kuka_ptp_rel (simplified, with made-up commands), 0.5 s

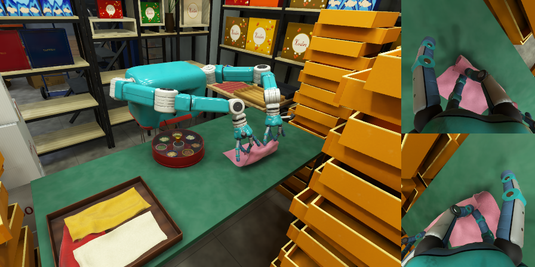R joints 105 10 -85 54 -100 66 64, 608 86 87, 46 12 -88, -88 -8 -47, 0, tips 0 6 119, 75 0 122, 0 17 121, -76 0 122. L joints 89 61 -79 88 -96 72 48, 602 280 83, 32 0 -95, 95 0 32, 0, tips 0 0 123, 75 0 122, 0 -8 127, -75 0 122. Torso joints 315. Base. Camera 1097 -560 648, -68 52 -52, 59 81 4

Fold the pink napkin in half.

R: PTP_REL {A1 -1.28, A2 -1.91, A3 -0.98, A4 -3.49, A5 -1.43, A6 -2.11, A7 -0.48}
L: PTP_REL {A1 -1.31, A2 -1.33, A3 -0.42, A4 -1.78, A5 -1.92, A6 -2.32, A7 -0.64}
